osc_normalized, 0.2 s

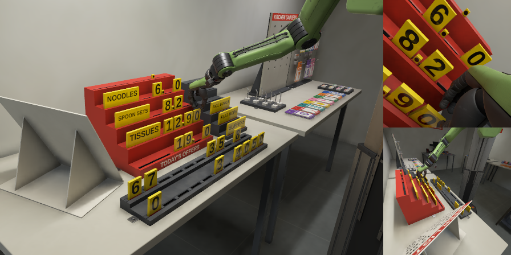R 335 -562 151, -13 -21 -97, 67 -74 7, 18, tips 14 30 124, 23 63 125, 7 64 125, -10 40 66. Base. Camera 574 618 526, -17 -92 -36, -99 15 7

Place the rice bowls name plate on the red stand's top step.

[-0.165, -0.172, 0.041, 0.014, -0.105, 0.017, 0.62, 0.000, 0.000, 0.000, 0.000, 0.000, 0.000, 0.000, 0.000, 0.000, 0.000, 0.000, 0.000, 0.000, 0.000, 0.000]
